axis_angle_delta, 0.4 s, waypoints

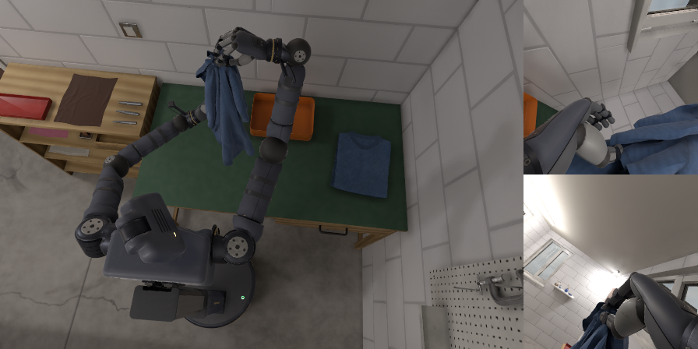R 529 -142 1661, -7 86 -50, -5 50 87, 0, tips 17 29 123, 21 44 123, 5 46 125, -13 47 121, -27 49 109. L 618 -105 1294, -36 -79 50, -91 41 0, 40, tips 15 -19 124, 21 -74 125, 4 -74 125, -13 -76 121, -27 -77 109. Base. Camera -73 -303 2361, 36 2 -93, 7 -100 0

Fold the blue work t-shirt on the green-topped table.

right position: 0.0 0.0 0.0; gripper: 0.0; thumb: 0.3 3.9 -2.0; index: -0.3 -1.9 -1.1; middle: 0.0 -1.2 -0.7; ring: 0.0 0.0 0.0; little: -0.1 -0.1 0.0
left position: -1.2 -1.6 1.3; rotation: 0.60 0.33 0.73 0.1; gripper: 3.9; thumb: 0.0 0.0 0.0; index: 0.0 0.0 0.0; middle: 0.0 0.0 0.0; ring: 0.0 0.0 0.0; little: 0.0 0.0 0.0
base: 0.0 0.0 0.0
